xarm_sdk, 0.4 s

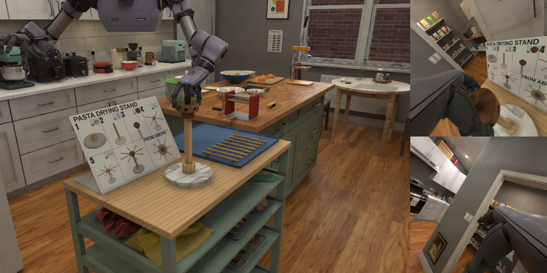R 470 -346 450, 62 9 -78, 79 -9 61, 96, tips 15 -12 123, 26 105 124, 5 106 125, -16 106 122, -40 102 103. L 528 290 297, -2 -4 -100, -52 85 -2, 81, tips 15 -1 124, 25 -98 125, 5 -97 125, -12 -43 56, -28 -40 51. Base. Camera 1696 351 592, -94 0 -34, 0 100 0
right.set_servo_cartesian([469.6, -345.7, 450.4, 141.9, -7.3, 89.4])
right.set_gripper_position(850)
right.move_thumb(15.0, -12.1, 123.1)
right.move_index(25.9, 105.4, 124.4)
right.move_middle(5.0, 106.3, 125.3)
right.move_ring(-16.1, 106.2, 121.7)
right.move_little(-39.7, 102.0, 103.2)
left.set_servo_cartesian([527.6, 290.3, 297.2, -178.8, -1.9, -148.6])
left.set_gripper_position(720)
left.move_thumb(14.7, -1.2, 124.3)
left.move_index(25.2, -97.8, 125.5)
left.move_middle(5.0, -97.3, 125.3)
left.move_ring(-11.8, -43.1, 55.6)
left.move_little(-27.8, -40.3, 50.7)
base.move(0.0, 0.0, 0.0)

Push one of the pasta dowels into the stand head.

right.set_servo_cartesian([469.8, -345.5, 450.4, 141.9, -7.3, 89.4])
right.move_thumb(15.0, -12.0, 123.1)
right.move_ring(-16.1, 106.2, 121.8)
left.set_servo_cartesian([528.5, 290.6, 330.2, -178.7, -1.8, -148.6])
left.set_gripper_position(850)
left.move_thumb(14.9, 9.3, 124.3)
left.move_index(25.6, -103.6, 125.3)
left.move_middle(5.0, -103.4, 125.4)
left.move_ring(-11.6, -40.6, 64.3)
left.move_little(-26.7, -38.0, 57.5)
